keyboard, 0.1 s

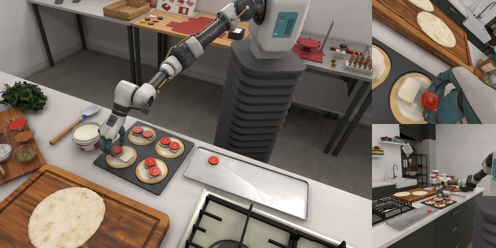R -224 719 694, 0 100 0, -53 0 -85, 36, tips 16 19 124, 24 70 126, 7 70 125, -10 41 61, -21 40 55. Base. Camera 758, 4 64 77, 100 -6 0

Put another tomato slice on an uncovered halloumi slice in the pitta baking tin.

> d1 r1 z2 thumb 0 -2 0 index 0 2 0 middle 0 2 0
